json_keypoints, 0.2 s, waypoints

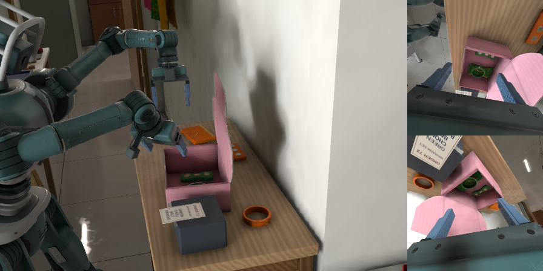R 520 -89 239, 11 58 -81, -98 20 1, 91. L 467 228 243, 8 -30 -95, 96 27 -1, 92. Base. Camera 817 -1190 801, -16 89 -42, 99 15 -5
{"right": {"points": [506.6, -158.6, 336.0, 573.9, -99.9, 238.6, 465.7, -77.4, 240.2]}, "left": {"points": [458.0, 264.1, 357.2, 521.4, 242.9, 242.8, 413.2, 213.0, 243.4]}, "base": [0.0, 0.0, 0.000]}

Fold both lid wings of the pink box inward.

{"right": {"points": [506.7, -158.8, 335.9, 574.0, -100.0, 238.6, 465.8, -77.5, 240.1]}, "left": {"points": [458.2, 264.0, 357.1, 521.6, 242.9, 242.7, 413.3, 212.9, 243.4]}, "base": [7.7, -31.8, 0.042]}
